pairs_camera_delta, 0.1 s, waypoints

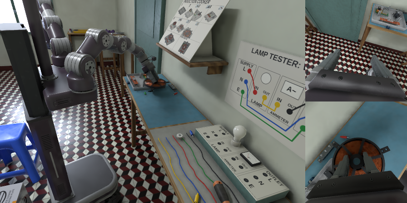R 22 -158 1304, 52 84 17, -44 43 -79, 43. L -609 -326 1470, 65 44 62, 42 48 -77, 94. Base. Camera 603, 5 -87 -49

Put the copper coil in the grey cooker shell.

R: position x=-2 y=-3 z=+5 rotation rx=-0.3 ry=+0.0 rz=-0.3 grip=-10 | L: position x=-2 y=+0 z=+7 rotation rx=-0.3 ry=+0.1 rz=-0.1 | base forward=+30 left=+90 turn_left=+0.1
